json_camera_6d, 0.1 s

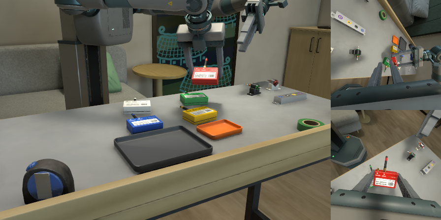R 128 -119 915, 20 64 74, 95 4 -30, 79. L 264 -225 997, -43 82 -37, -35 -53 -77, 28. Camera 1095, 0 -94 -34
{"right": {"position": [0.128, -0.119, 0.915], "rotation": [0.220, -0.771, 0.597, 0.954, 0.042, -0.297], "gripper": 0.079}, "left": {"position": [0.264, -0.225, 0.997], "rotation": [0.829, 0.202, -0.521, -0.354, -0.532, -0.769], "gripper": 0.028}}

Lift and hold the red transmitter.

{"right": {"position": [0.187, -0.133, 0.939], "rotation": [0.355, -0.809, 0.468, 0.888, 0.135, -0.440], "gripper": 0.066}, "left": {"position": [0.264, -0.225, 0.997], "rotation": [0.829, 0.202, -0.521, -0.354, -0.533, -0.769], "gripper": 0.028}}
